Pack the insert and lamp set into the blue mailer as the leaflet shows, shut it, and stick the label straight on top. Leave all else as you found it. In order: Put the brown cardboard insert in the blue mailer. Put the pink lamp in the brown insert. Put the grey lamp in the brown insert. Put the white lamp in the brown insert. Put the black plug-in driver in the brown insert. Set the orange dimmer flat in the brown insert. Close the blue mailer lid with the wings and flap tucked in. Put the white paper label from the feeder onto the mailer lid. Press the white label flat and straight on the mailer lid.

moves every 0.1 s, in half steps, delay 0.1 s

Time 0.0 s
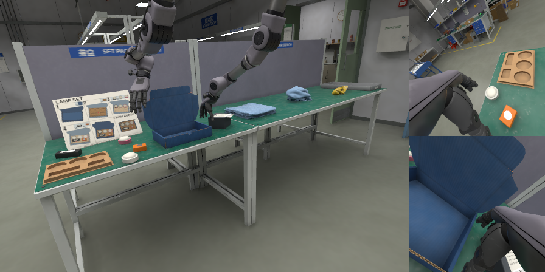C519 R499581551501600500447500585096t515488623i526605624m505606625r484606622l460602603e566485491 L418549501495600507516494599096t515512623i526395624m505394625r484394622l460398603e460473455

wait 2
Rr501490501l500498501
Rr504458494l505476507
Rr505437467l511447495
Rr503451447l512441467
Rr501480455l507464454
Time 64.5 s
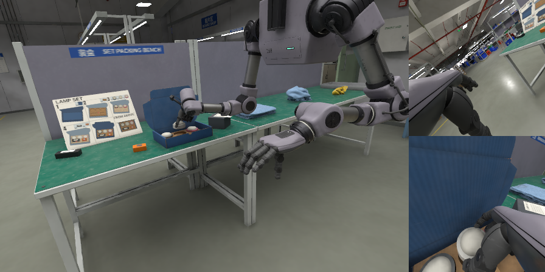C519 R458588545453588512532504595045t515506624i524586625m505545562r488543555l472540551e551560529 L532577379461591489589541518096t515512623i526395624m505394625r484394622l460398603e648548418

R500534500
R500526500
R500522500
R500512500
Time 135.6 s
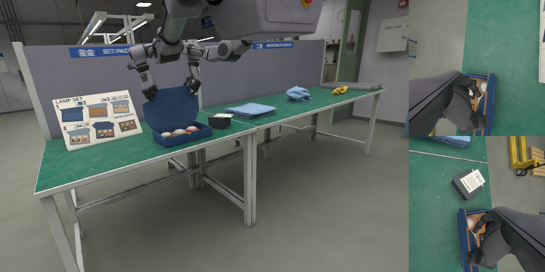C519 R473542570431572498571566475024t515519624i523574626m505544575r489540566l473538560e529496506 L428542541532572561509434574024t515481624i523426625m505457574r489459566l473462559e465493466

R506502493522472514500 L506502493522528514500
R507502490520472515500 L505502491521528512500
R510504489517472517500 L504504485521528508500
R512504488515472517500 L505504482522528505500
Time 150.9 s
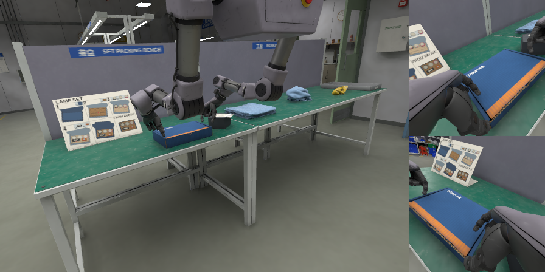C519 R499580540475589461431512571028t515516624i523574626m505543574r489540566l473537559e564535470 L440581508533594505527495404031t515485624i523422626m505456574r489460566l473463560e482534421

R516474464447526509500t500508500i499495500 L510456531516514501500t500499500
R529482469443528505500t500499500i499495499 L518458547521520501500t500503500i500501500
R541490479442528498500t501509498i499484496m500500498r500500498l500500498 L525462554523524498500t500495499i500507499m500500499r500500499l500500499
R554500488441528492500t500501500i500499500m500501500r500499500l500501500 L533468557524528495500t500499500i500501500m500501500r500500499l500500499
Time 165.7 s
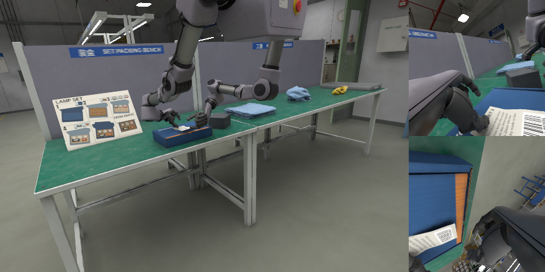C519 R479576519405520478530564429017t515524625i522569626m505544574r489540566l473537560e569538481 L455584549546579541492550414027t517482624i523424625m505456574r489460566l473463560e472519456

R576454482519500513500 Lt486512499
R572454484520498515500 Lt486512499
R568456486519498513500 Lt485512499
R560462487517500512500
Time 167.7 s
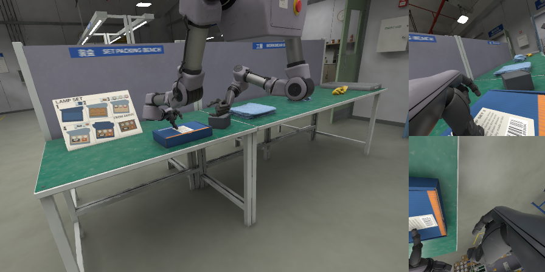C519 R504560513402510481519582446016t515524625i522568625m505544574r489540566l473537560e595536469 L459582542545579541491550414036t504491623i523424625m505456574r489460566l473463560e483529446

L503516496t509493500
L500514500t507496500
L500512500t506498500
Lt503501501
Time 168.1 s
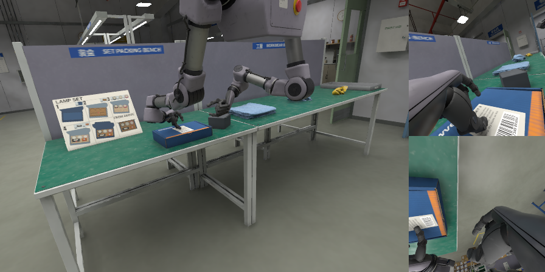C519 R503560513402510481519582446016t515524625i522568625m505544574r489540566l473537560e595536469 L460585541546579541491550414025t516481624i523424625m505456574r489460566l473463560e482528446

L502498499
L502488499t499504501
L508484489t499504500
L518484472t497502500
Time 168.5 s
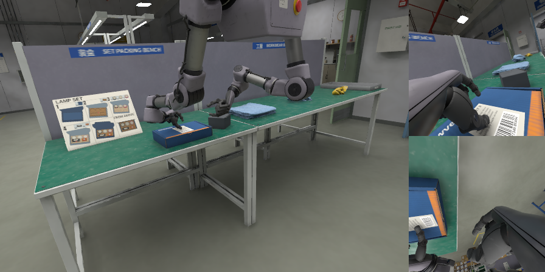C519 R504561513402510481519582446016t515524625i522568625m505544574r489540566l473537560e595536469 L460583541546579541491550414027t518483625i523424625m505456574r489460566l473463560e484529444

L526492461
L526502466
L516508477
L507514490
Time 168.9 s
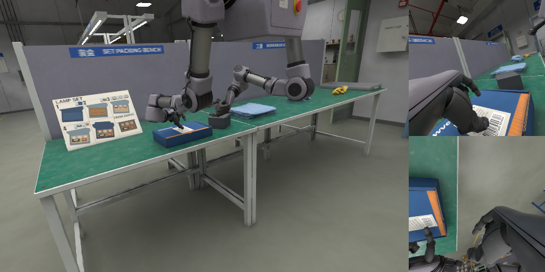C519 R504561513402510481519582446016t515524625i522568625m505544574r489540566l473537560e595536469 L465582534545579541491550414029t515484625i523424625m505456574r489460566l473463560e491533438

L501516497
L500516500
L500510500
hold
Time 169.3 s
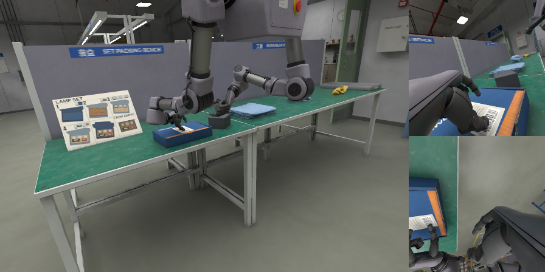C519 R503560513402510481519582446016t515524625i522568625m505544574r489540566l473537560e595536469 L465585533546579541491550414026t517482624i523424625m505456574r489460566l473463560e490533438

L503500501t497503500
L503488501
L499472498t497504500
L495458489t499501500
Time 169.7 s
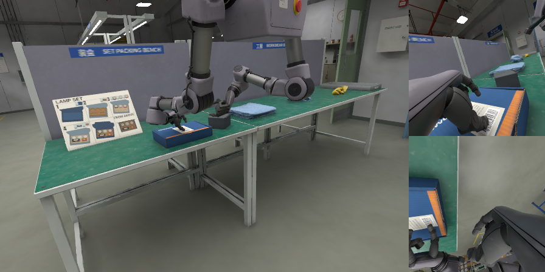C519 R504561513402510481519582446016t515524625i522568625m505544574r489540566l473537560e595536469 L465582533546579541491550414029t514484624i523424625m505456574r489460566l473463560e492534437

L488454470t501500500
L478454444t501499500
L472456425
L469454420
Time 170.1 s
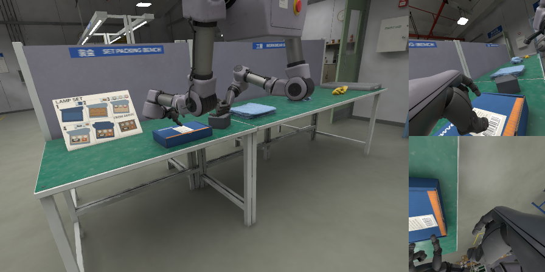C519 R504560513402510481519582446016t515524625i522568625m505544574r489540566l473537560e595536469 L462573525545579542491550414029t515484624i523424625m505456574r489460566l473463560e493536428

L468454418
L465454417
L466456419
L469458424
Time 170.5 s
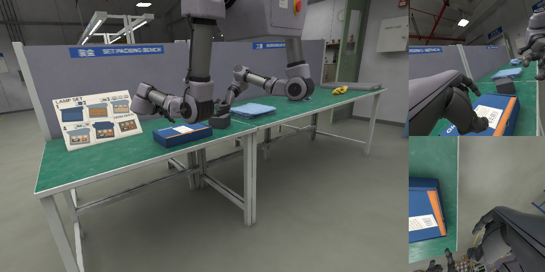C519 R504560513402510481519582446016t515524625i522568625m505544574r489540566l473537560e595536469 L455563507545579542491550414029t515484624i523424625m505456574r489460566l473463560e486538410

L473464433
L477470447
L485480463
L493490481
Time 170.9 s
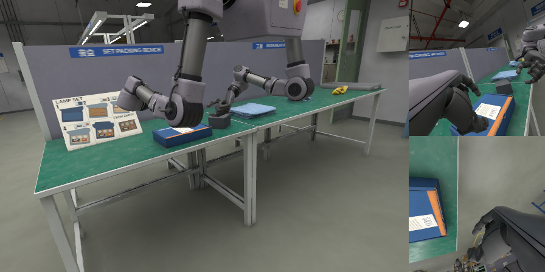C519 R504561513402510481519582446016t515524625i522568625m505544574r489540566l473537560e595536469 L449556494545579541491550414029t515484624i523424625m505456574r489460566l473463560e479535396

hold
hold
hold
hold
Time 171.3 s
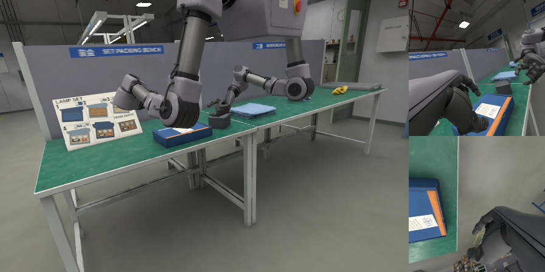C519 R504561513402510481519582446016t515524625i522568625m505544574r489540566l473537560e595536469 L449556493546579542491550414029t515484624i523424625m505456574r489460566l473463560e478534394

hold
hold
hold
hold
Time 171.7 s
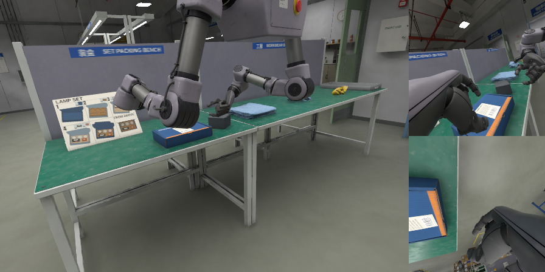C519 R504561513402510481519582446016t515524625i522568625m505544574r489540566l473537560e595536469 L449556493546579542491550414029t515484624i523424625m505456574r489460566l473463560e478534395

hold
hold
hold
hold
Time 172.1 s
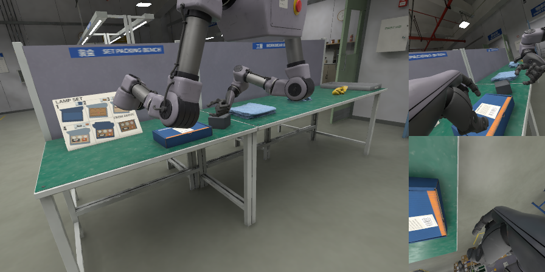C519 R504561513402510481519582446016t515524625i522568625m505544574r489540566l473537560e595536469 L449556493546579542491550414029t515484624i523424625m505456574r489460566l473463560e478534395

done
